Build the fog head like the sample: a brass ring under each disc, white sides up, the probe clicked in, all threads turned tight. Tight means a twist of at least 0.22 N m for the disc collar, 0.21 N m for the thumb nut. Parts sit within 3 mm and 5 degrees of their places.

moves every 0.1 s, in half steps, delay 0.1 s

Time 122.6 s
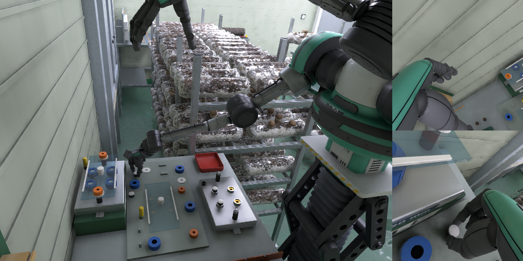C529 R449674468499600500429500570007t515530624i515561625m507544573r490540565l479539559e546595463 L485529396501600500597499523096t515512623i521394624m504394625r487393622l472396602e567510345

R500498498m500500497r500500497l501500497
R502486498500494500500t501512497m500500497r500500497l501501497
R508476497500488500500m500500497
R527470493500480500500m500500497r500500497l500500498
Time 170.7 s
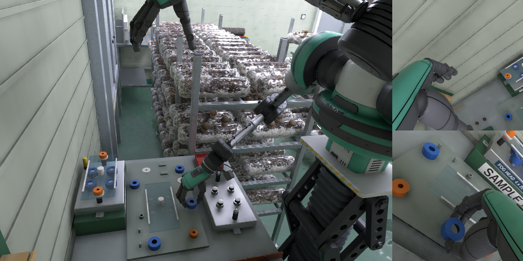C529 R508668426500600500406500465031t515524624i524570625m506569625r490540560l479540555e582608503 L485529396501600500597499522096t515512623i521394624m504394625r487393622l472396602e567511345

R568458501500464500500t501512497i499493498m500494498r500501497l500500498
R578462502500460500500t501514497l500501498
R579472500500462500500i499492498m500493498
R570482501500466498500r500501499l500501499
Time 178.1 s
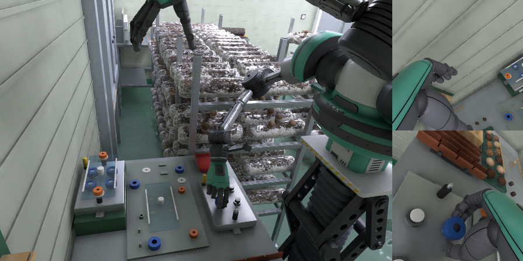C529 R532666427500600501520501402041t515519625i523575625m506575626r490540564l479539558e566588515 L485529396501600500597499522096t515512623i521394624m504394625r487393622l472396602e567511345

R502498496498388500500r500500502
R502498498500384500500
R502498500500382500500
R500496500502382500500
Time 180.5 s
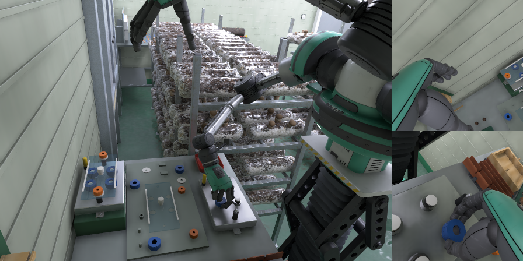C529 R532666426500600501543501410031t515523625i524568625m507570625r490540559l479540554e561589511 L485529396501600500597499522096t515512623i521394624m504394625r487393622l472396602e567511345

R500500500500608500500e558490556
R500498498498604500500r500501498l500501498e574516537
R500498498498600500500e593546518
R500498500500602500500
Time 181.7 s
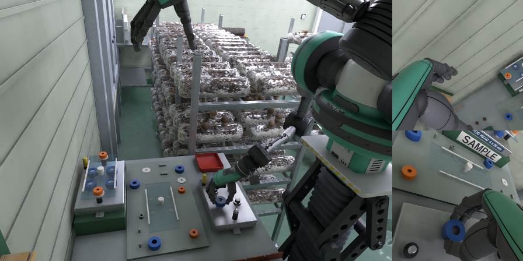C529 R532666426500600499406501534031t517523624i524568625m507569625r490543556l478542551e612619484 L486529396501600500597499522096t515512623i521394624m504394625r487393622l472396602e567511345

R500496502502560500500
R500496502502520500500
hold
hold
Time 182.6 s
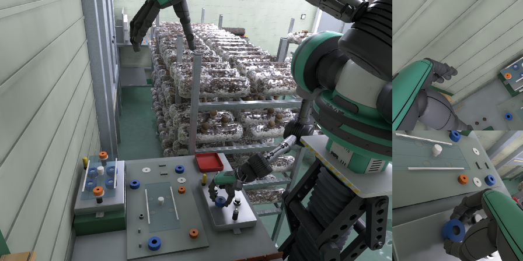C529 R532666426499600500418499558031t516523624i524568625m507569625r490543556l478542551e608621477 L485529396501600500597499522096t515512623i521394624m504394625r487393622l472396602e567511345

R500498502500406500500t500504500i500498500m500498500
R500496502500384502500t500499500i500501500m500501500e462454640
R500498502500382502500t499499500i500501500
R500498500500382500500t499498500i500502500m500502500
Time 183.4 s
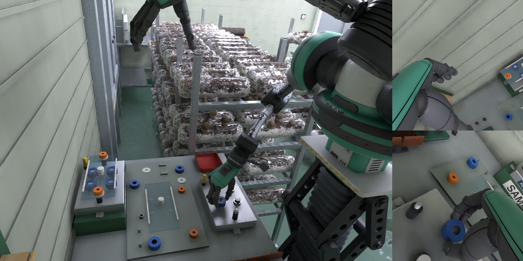C529 R532666425500600501440501420040t517518625i524573626m506573625r490543556l478542551e583596518 L485529396501600500597499522096t515512623i521394624m504394625r487393622l472396602e567511345

R500498504498406500500r500499503l500499503
R498498504498410500500t499501500m500501500r500498507l501498506
R498498502498408500500r500499504l501500503
R500498498498402500500r500499503l500500503
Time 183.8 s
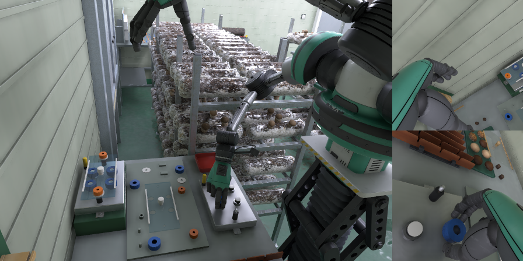C529 R532666426499600501494501400041t516518625i524574626m506575625r490541561l478540556e569588517 L485529396501600500597499522096t515512623i521394624m504394625r487393622l472396602e567511345

R502498496498394500500r500500502l500500502
R500496496498388500500
R500498498500384498500r500500502e436510419
R500498498500382498500t499500500r500500502l501500501
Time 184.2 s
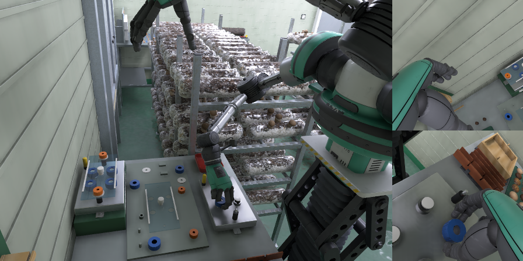C529 R532666426499600500572501430041t516519625i524575626m506575625r490541564l478540558e557591504 L485529396501600500597499522096t515512623i521394624m504394625r487393622l472396602e567511345

R500498498500382500500i499500500
R502498498500384500500r500500502e448492417
R500498500500420500500l500499501
R498498500502464500500
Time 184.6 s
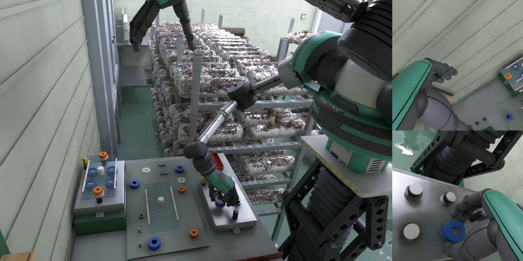C529 R532666426500600499600500497041t515519625i523575626m506575625r490540566l479539559e547590489 L485529396501600500597499522096t515512623i521394624m504394625r487393622l472396602e567511345

hold
hold
hold
hold
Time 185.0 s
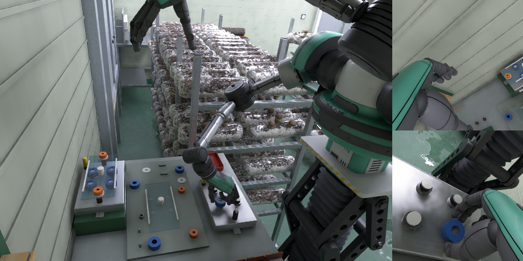C529 R532666426500600500600500501041t515519625i523575626m506575625r490540566l478539560e547590488 L485529396501600500597499522096t515512623i521394624m504394625r487393622l472396602e567511345

Rt500506500i500495500m500496500
R500500500500502500500i500494500m500495500
Rt500506500i500494500m500495500
R502500500500504500500t500500499i500494500m500495500
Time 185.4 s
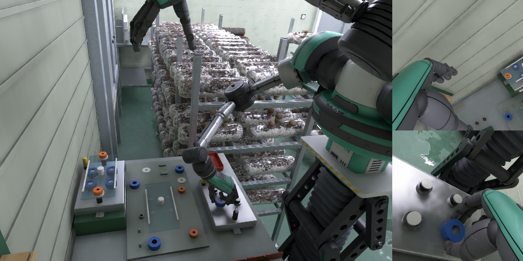C529 R532666426500600500600500500034t515522625i523570626m506571625r490540566l478539560e547590488 L485529396501600500597499522096t515512623i521394624m504394625r487393622l472396602e567511345

Rt500503499i500498499m500499500
R502500500500510500500t501510498i500497499m500498499r500500499l501500499
R500500500500548500500t502516497i500495498m500496498r500500497l501500497
R500500498498588498500t502518496i499493498m500494498
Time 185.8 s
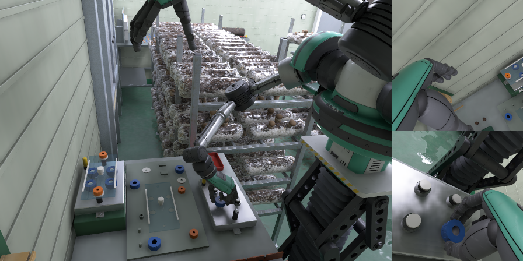C529 R532666426500600501599500485032t514522624i524568625m507570625r490540565l479539559e549591491 L485529396501600500597499522096t515512623i521394624m504394625r487393622l472396602e567511345

R500498500498610498500r500500497e544496582
R502498500500616500500r500500497l501501497
R502498498500618500500m499494498
R500498498498616500500r500500497
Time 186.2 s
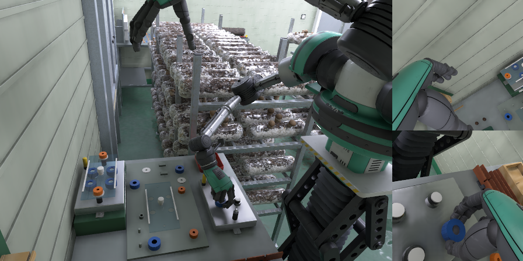C529 R532666426500600501549501413031t514523624i524568625m506570625r490540561l479540555e559590508 L485529396501600500597499522096t515512623i521394624m504394625r487393622l472396602e567511345

R500498500498612500500t504516497r500500497l500500498
R500498500498608500500e560494552
R500498500498600500500t504515497r500501497l500500498e562508536
R502498498500594500500
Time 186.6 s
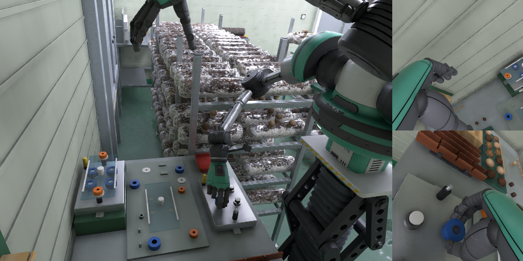C529 R532666426501600500477501403031t515524624i524569625m506570625r490541558l479540553e571588519 L485529396501600500597499522096t515512623i521394624m504394625r487393622l472396602e567511345

R502498498500592500500
R500498498500596500500m500493498r500501499l500501499
R500498498500602502500e593576467
R498498498500610502500
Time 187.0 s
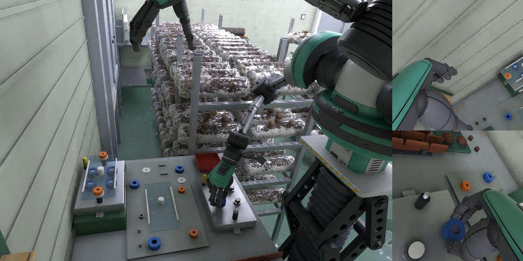C529 R532666426501600500426501432031t515524624i524569625m506570625r490542557l478541552e585598517 L485529396501600500597499522096t515512623i521394624m504394625r487393622l472396602e567511345

R498498500500616502500r499501499l500501499
R498498502502618500500e582582391
R498498502502618500500
R498498502502618500500e547558363
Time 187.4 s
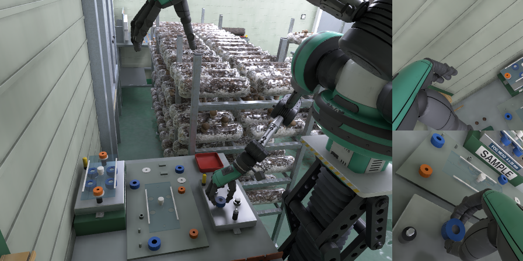C529 R532666426501600499400501508031t516523625i524569625m506569625r490542556l478542551e603615497 L486529396501600500597499522096t515512623i521394624m504394625r487393622l472396602e567510345

R498496502502612500500
R498496502504572500500
R500496500504530500500
R498496502502506500500t501514497i499493499m500495499r500501500
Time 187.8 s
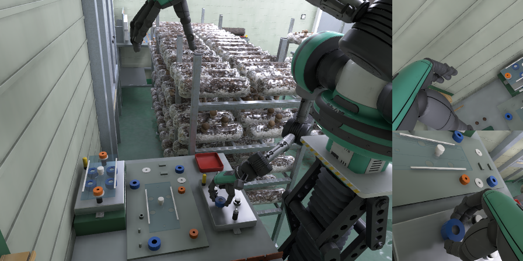C529 R532666426500600500418500557031t516523625i524569625m506569625r490542556l478542551e607620479 L485529396501600500597499522096t515512623i521394624m504394625r487393622l472396602e567511345

hold
R498496502500492500500t501511498i499495499m500496499
R498498502500454500500t500504499i500499499m500499499r500499500e489488559
R498498500500412502500t500501500i500501500m500501500
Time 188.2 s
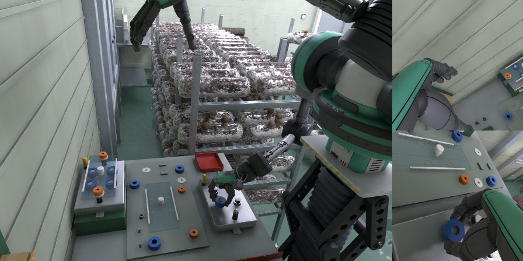C529 R532666426500600500412500547032t516522625i524569625m506569625r490543556l478542551e606620483 L486529396501600500597499522096t515512623i521394624m504394625r487393622l472396602e567511345

R500498500500388502500t500499500i500502500m500502500
R500498500500382502500t500499500i500503500m500503500e445436632
R502498500500380500500t499499500i500503500m500503500
R502498500500380500500t499497500i500504500m500504500
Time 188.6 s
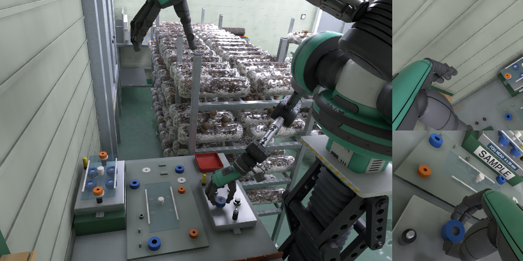C529 R532666426500600501409500458037t516520625i524572625m506572625r490542556l478542551e596608508 L486529397501600500597499522096t515512623i521394624m504394625r487393622l472396602e567511345

R502500498500386500500
R502500500498392500500r500499502l500499502
R502498502498400500500t499500499r500499504l501498505
R498498504498408500500l500499504
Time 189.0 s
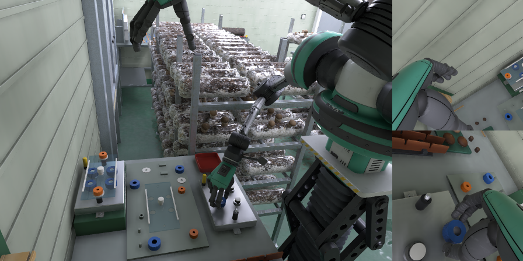C529 R532666426500600501455501411042t516518625i524574625m506575625r490541558l478540553e577592519 L485529396501600500597499522096t515512623i521394624m504394625r487393622l472396602e567511345

R498500502498412500500r500499506
R498500500498408500500l500500502
R500498498498404500500r500500504
R502496498498396500500r500500502
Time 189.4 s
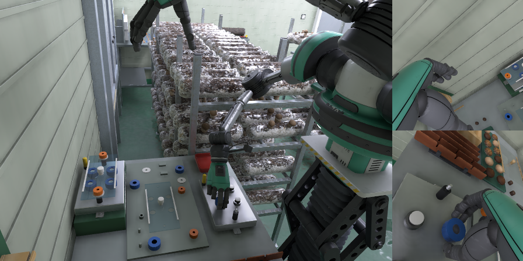C529 R532666426500600500526501404041t515518624i524574625m506575625r490540564l478540556e566588515 L485529396501600500597499522096t515512623i521394624m504394625r487393622l472396602e567511345

R502496498498388500500r500500502l501500502e442514432
R502498498500382500500
R500498498500382500500
R500500500500382500500l500500502
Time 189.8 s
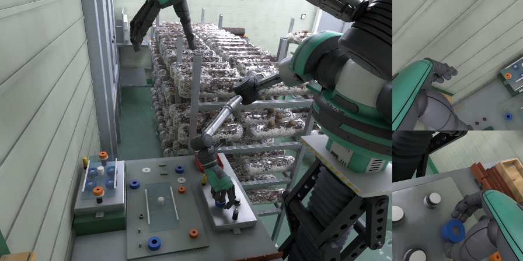C529 R532666426500600499589500454041t515518624i524574625m506575625r490540566l479540558e554591500 L485529396501600500597499522096t515512623i521394624m504394625r487393622l472396602e567510345

R500498500502382500500e446494413
R500498500502414500500
R500498500502460500500l500499500
hold
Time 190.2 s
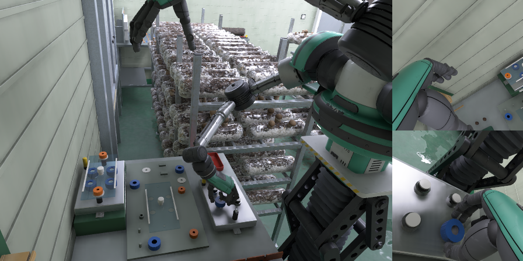C529 R532666426500600500600500501041t515518624i524575625m506575625r490540566l478539559e547590488 L485529396501600500597499522096t515512623i521394624m504394625r487393622l472396602e567511345

hold
hold
Rt500501500i500499500m501499500
R500500500500502500500t500506500i500495500m501495500
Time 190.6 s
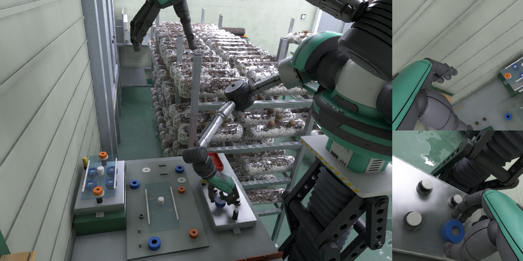C529 R532666426500600500600500501041t515519624i524574625m506574625r490540566l478539559e547590488 L485529396501600500597499522096t515512623i521394624m504394625r487393622l472396602e567511345

Rt500510500m500495500
R500500500500504500500t500504500i500495500m500495500
Rt500498500i500495500m500495500
R502500500500510500500t500501500i500499500m500499500e499494506
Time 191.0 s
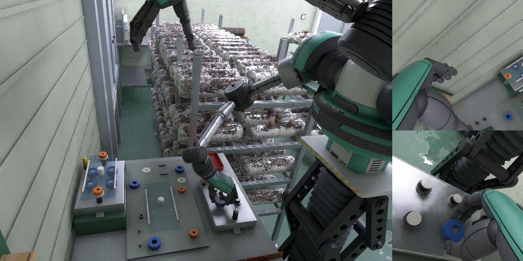C529 R532666426500600500600500499033t515521625i524570626m507570626r490540566l478539559e547590488 L485529396501600500597499522096t515512623i521394624m504394625r487393622l472396602e567511345

R502500500500548500500t501508499i499498499m500498499r500500499e512496534
R500500500500588498500t501516497i499496499m500497498r500500497l501501498
R500502500500610498500t502517496i499494498m500494498l501501497
R502500500500616498500t503516496r500500497
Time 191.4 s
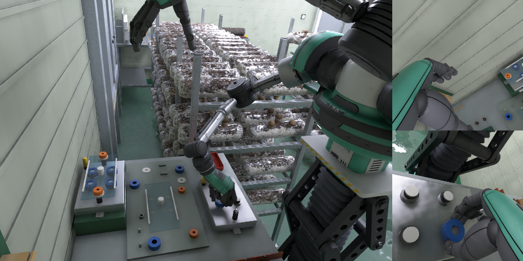C529 R532666426500600501586500449031t514523624i524569625m507569625r490540564l479540557e552590499 L485529396501600500597499522096t515512623i521394624m504394625r487393622l472396602e567511345

R502500500498618500500i499493498r500500497l501500498
R502500500498616500500i499493499r500500497l501500498e555478579
R502500500500610500500m499493498r500500497l500500498
R502500498500604500500e558494552
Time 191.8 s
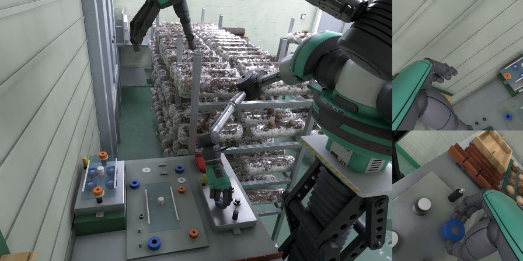C529 R532666426500600501513501401031t514524624i524570625m506569625r490540560l479540554e563586514 L486529396501600500597499522096t515512623i521394624m504394625r487393622l472396602e567511345

R502500498498602500500r500501497l500500498e578526536
R502498498498602500500e596550518
R502498498498602500500
R500498498500606500500t504515497m500494498r500501498l500501498e604572477
